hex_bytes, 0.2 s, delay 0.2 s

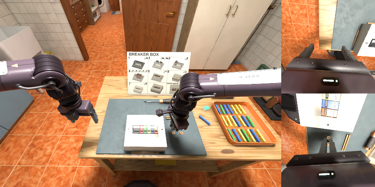R 162 546 271, 0 100 1, -20 -1 98, 8. L -255 477 269, 0 100 0, 100 0 -2, 95. Base. Camera 650, 0 74 67, 100 0 0

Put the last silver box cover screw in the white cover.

8C685A7F78037FA5B6FFF7FE7FC800800800800235800800800
